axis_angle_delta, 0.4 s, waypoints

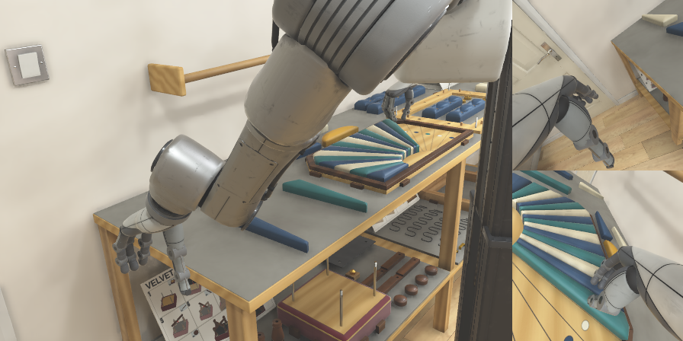R 84 -743 902, -1 0 -100, 92 39 -1, 20, tips 16 33 134, 25 69 135, 7 69 135, -11 70 131. L 481 398 974, 0 0 -100, -91 42 0, 104, tips 9 10 133, 25 -112 135, 6 -113 135, -11 -113 131. Base. Camera 150 985 1403, 25 -89 -38, -97 -24 -7

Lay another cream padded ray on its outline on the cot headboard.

right position: 0.0 0.0 0.0; rotation: 0.23 -0.97 -0.11 0.2; gripper: 4.8; thumb: -0.3 -1.3 0.0; index: 0.0 1.4 0.0; middle: 0.0 1.3 0.0; ring: 0.0 1.3 0.0
left position: 0.0 0.0 0.0
base: 0.0 0.0 0.0
